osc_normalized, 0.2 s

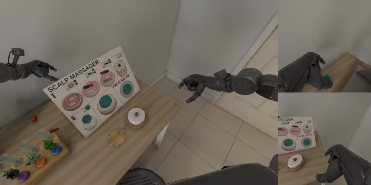R 381 -295 202, 0 54 -84, 100 1 0, 46, tips 15 5 125, 15 88 126, 6 43 74, -10 40 66, -22 39 59. L 624 290 212, 14 -58 -80, -97 -23 0, 40, tips 15 -8 125, 15 -84 126, 6 -43 74, -10 -40 66, -21 -39 59. Base. Head -12 51. Camera 69 -17 658, 61 -14 -78, -22 -98 0

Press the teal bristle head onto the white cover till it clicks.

[0.000, 0.000, 0.000, 0.000, 0.000, 0.000, 0.04, 0.000, 0.000, 0.000, 0.000, 0.000, 0.000, 0.000, 0.000, 0.000, 0.000, 0.000, 0.000, 0.000, 0.000, 0.000, 0.044, 0.014, -0.222, 0.017, 0.004, 0.000, 0.06, 0.000, 0.021, -0.002, 0.001, -0.022, -0.003, 0.000, 0.000, 0.000, 0.000, 0.000, 0.000, 0.000, 0.000, 0.000, 0.000, 0.000, 0.000, 0.000, 0.000]
